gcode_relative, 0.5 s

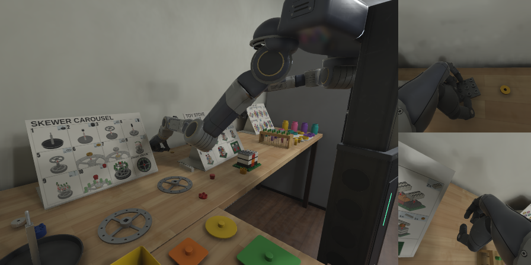R 638 -230 196, 0 0 -100, 100 0 0, 5, tips 18 32 107, 18 62 108, 7 44 74, -10 40 66, -21 39 60. L 693 313 40, 28 -34 -90, -77 -64 0, 26, tips 16 -18 107, 16 -75 108, 7 -44 64, -10 -41 57, -22 -41 52. Base. Camera -285 678 373, 83 -52 -21, -53 -85 2

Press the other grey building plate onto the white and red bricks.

T1 G91 G1 X-0.3 Y0.4 Z0.3 A0.0 B0.0 C0.0 S5.6
T2 G91 G1 X-77.6 Y-2.4 Z67.7 A0.0 B0.0 C-5.3 S11.6
T2 M100 (little) -0.6 -0.7 -1.6
